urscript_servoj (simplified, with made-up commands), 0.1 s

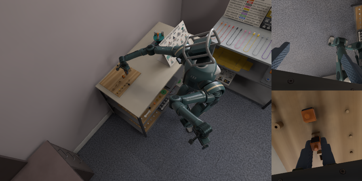R joints 73 48 -78 41 83 -81 142, 554 -505 50, -1 0 -100, 50 -86 0, 18. L joints 104 -7 62 100 69 115 79, 314 475 379, 0 0 -100, 0 -100 0, 110. Torso joints 374. Base. Camera 632 667 1548, -5 -52 -85, -93 34 -15
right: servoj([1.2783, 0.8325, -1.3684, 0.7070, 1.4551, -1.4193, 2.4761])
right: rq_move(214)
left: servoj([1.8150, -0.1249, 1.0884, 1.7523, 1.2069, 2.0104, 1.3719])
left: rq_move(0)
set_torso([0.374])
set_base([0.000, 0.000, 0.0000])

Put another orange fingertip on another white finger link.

right: servoj([1.2973, 0.9132, -1.3568, 0.8179, 1.4523, -1.4617, 2.4798])
right: rq_move(230)
left: servoj([1.8156, -0.1257, 1.0875, 1.7540, 1.2059, 2.0105, 1.3706])
set_base([0.000, 0.000, -0.0001])
